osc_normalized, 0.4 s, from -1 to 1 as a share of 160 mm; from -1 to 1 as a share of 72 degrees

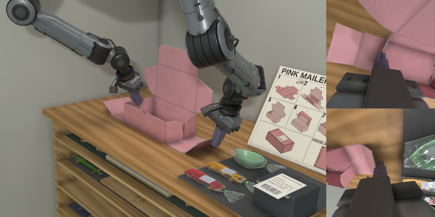R 348 -183 49, 1 31 -95, -4 -95 -31, 0. L 348 231 77, 47 4 -88, 9 -100 0, 2. Base. Camera -646 -1022 603, 63 70 -33, 75 -66 4

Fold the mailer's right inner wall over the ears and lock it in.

[0.009, 0.217, -0.090, 0.124, -0.005, 0.000, 1.00, 0.003, 0.001, 0.003, 0.000, 0.000, 0.000, 1.00, 0.000, 0.000, 0.000]
